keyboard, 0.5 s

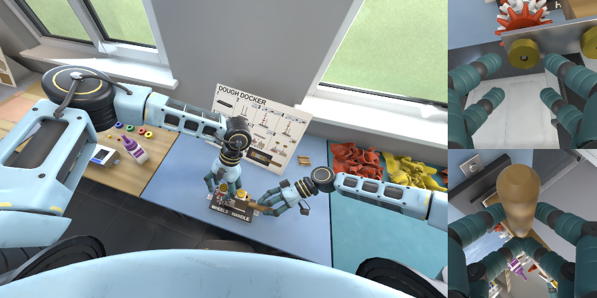R 148 597 154, -79 57 -22, -26 -64 -72, 20, tips 18 -20 131, 19 17 131, -19 6 130, -19 -5 131. L -11 506 183, -19 93 -30, 85 0 -52, 35, tips 19 26 131, 19 -26 131, -19 -25 131, -19 26 131. Base. Camera 697, 0 83 56, 100 0 0

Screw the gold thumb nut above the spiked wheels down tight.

R> x15 index 0 0 1 L> d15 f5 w2 q59 x9 thumb 0 -3 0 index 0 5 -1 middle 0 5 0 ring 0 -6 0
